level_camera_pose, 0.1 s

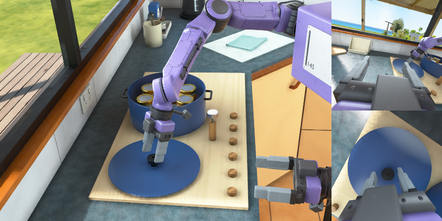R -88 749 998, -26 95 -17, -56 0 83, 60. L 175 605 698, -98 0 22, 22 0 98, 94. Base. Camera 817, -3 51 86, 100 6 0
R478687499474595483444500583060 L544651425402500522522500598094 B500500500

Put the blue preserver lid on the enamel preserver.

R478692500475595483444500583060
